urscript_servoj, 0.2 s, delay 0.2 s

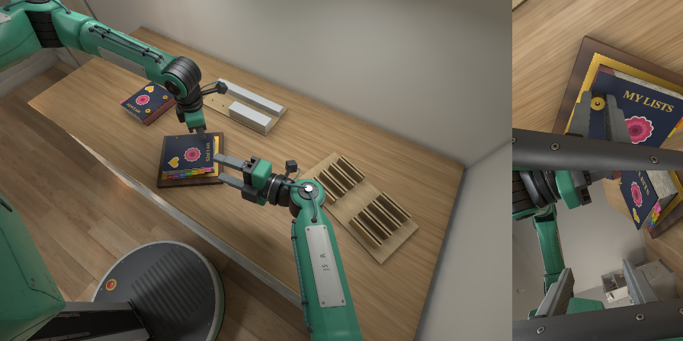R joints 48 48 -69 101 -31 60 5, 476 -73 169, -32 94 -9, -12 -14 -98, 60. L joints 76 35 -94 103 77 -81 40, 544 122 68, -2 -1 -100, -50 -86 1, 16. Torso joints 663. Base. Camera 344 -337 659, 33 36 -87, 70 -71 -3
servoj([0.8378, 0.8346, -1.1957, 1.7550, -0.5480, 1.0397, 0.0895]) # right
rq_move(117) # right
servoj([1.3319, 0.6046, -1.6444, 1.8028, 1.3423, -1.4105, 0.6936]) # left
rq_move(217) # left
set_torso([0.663])
set_base([0.000, 0.000, 0.0000])

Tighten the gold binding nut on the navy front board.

servoj([1.3651, 0.6045, -1.6860, 1.8037, 1.3664, -1.3787, 0.0964]) # left
rq_move(224) # left
set_base([0.000, 0.000, 0.0005])
